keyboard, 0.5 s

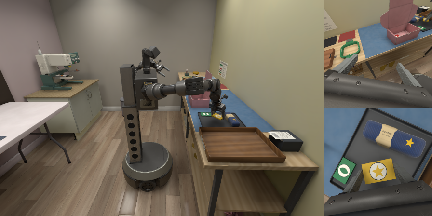R 427 555 1033, 30 93 23, 60 0 -80, 84. L 47 382 1784, 82 50 -28, -47 31 -83, 110. Base. Camera 615, -1 42 91, 100 2 0

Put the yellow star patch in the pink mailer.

R> a25 r24 w71 k1 q12 j1 x2
